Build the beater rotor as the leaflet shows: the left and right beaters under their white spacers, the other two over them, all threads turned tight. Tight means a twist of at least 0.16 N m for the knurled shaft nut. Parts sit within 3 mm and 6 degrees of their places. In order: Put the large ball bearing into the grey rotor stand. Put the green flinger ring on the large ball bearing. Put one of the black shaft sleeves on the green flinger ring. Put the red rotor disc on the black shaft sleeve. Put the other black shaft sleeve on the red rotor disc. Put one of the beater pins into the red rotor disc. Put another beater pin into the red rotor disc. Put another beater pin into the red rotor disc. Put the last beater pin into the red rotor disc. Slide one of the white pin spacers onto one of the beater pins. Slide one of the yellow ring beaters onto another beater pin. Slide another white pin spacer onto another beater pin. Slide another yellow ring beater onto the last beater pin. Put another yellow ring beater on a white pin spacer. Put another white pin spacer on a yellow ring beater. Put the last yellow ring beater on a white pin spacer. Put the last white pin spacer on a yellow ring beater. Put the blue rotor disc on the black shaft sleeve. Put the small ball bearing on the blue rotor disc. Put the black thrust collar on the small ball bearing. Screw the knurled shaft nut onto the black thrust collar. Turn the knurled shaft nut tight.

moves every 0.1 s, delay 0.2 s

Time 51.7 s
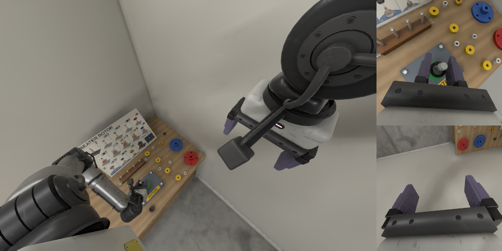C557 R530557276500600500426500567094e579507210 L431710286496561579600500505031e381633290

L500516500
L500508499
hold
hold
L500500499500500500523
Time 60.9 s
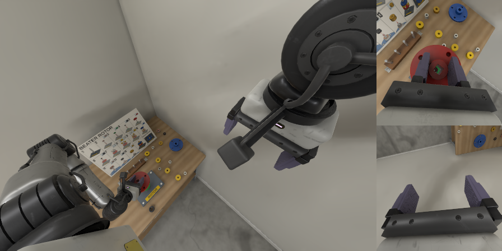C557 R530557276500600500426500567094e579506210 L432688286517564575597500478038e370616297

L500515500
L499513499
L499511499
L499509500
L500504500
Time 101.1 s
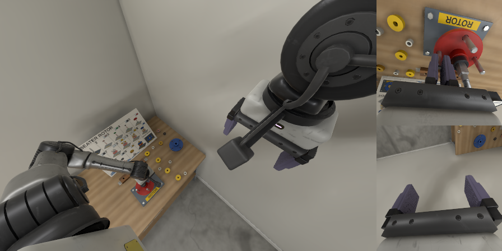C557 R530557276500600500426500567094e579507210 L438711291500600500433500426009e370619293

hold
hold
L500501500500500500512
hold
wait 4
L500494500
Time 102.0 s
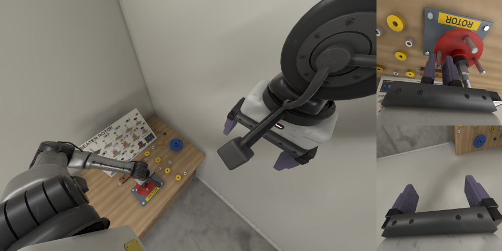C557 R530557276500600500426500567094e579507210 L438711291500600500433500426021e370619293

L500486500
L494483509
L484487525
L477496539
L476506547
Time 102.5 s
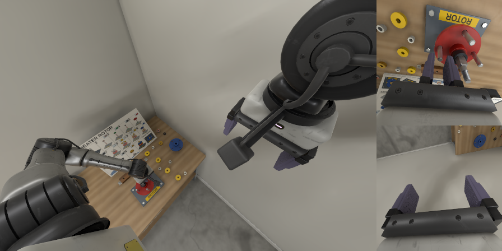C557 R530557276500600500426500567094e579507210 L435705295500600500433500426021e368613297

L481514549
L485517551
L490520551
L494522551
L498523551
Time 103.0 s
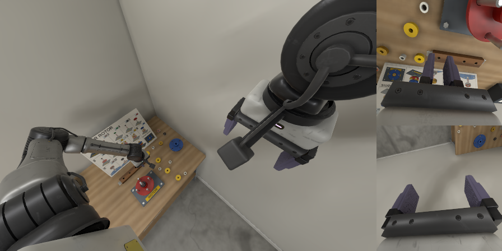C557 R530557276500600500426500567094e579507210 L426711318500600500433500425021e369608302

L502523550
L506524548
L510526546
L511524539
L510519527
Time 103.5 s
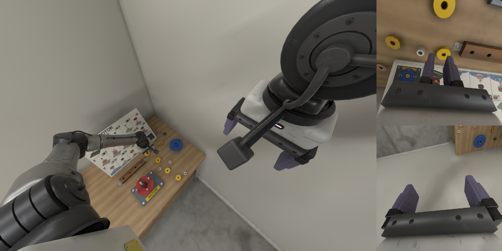C557 R530557276500600500426500567094e579507210 L428724346500600499433500425021e383623305

L506513515
hold
hold
hold
hold
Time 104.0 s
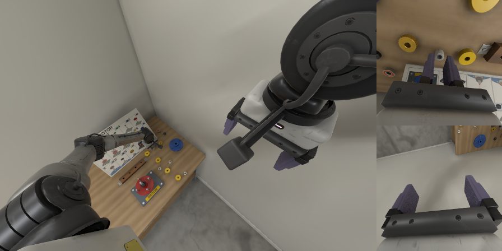C557 R530557276500600500426500567094e579507210 L431730353500600499433500425021e392630306

hold
hold
L500500500500500500513
hold
hold
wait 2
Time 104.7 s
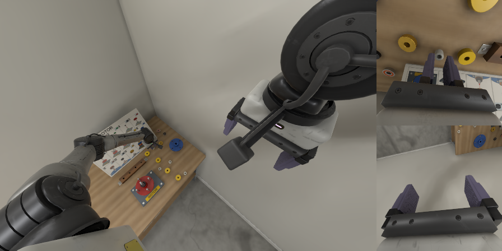C557 R530557276500600500426500567094e579507210 L430730353500600500433500426021e392630306

hold
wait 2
L500505500
L499513500
L499519499
L500520499
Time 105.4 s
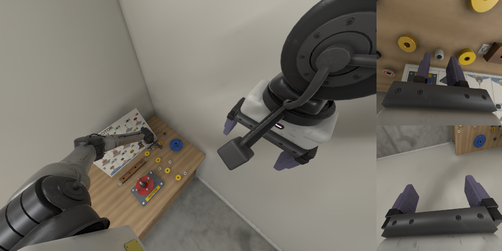C557 R530557276500600500426500567094e579507210 L430731353500600500433500426034e394631305

L500515500
L500508500
hold
hold
hold
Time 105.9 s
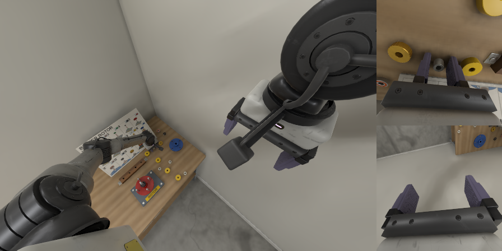C557 R530557276500600500426500567094e579507210 L430739353500600500433500426034e399635304

L500500500500500500479
hold
hold
hold
hold
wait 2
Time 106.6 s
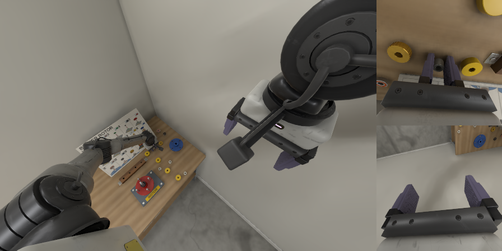C557 R530557276500600500426500567094e579507210 L430739353500600500433500426020e399635304

hold
L500495500e495494504
L500486498
L498476491
L496469476
L495467463500500500500
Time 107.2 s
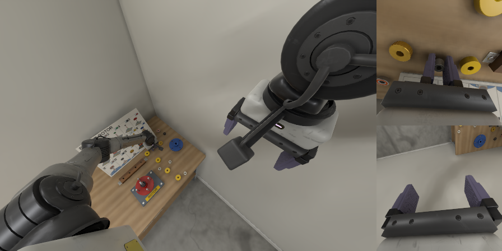C557 R530557276500600500426500567094e579507210 L430735353500600500433500425019e393631305

L495467456
L496470453
L495472451
L495474450
L495474450
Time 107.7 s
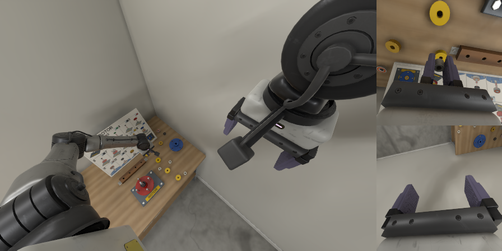C557 R530557276500600500426500567094e579507210 L428719333500600500433500426019e374615303

L495475450
L494477449
L494479449
L495481450
L496486456
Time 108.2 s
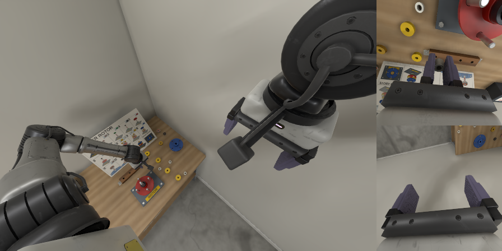C557 R530557276500600500426500567094e579507210 L425706307500600500433500426019e365602302

L497493467e496497496
L498498480
L499500492
hold
hold
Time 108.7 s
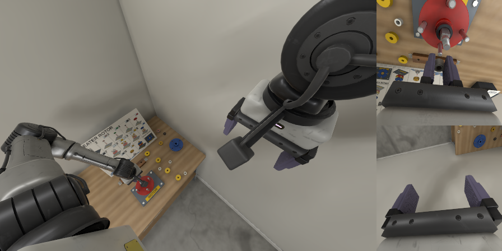C557 R530557276500600500426500567094e579507210 L423701289500600500433500425019e363600300

hold
L501505501
L501511501
L501513500
L500512500
L500512501
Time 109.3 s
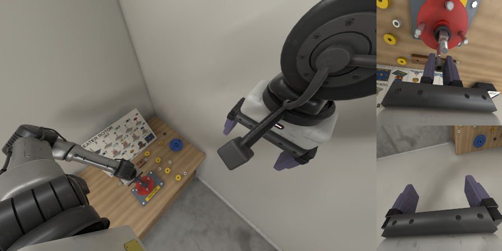C557 R530557276500600500426500567094e579507210 L423704289500600500433500425019e363603298

L500515500
L501520500
L501525500
L501522500
L500515500
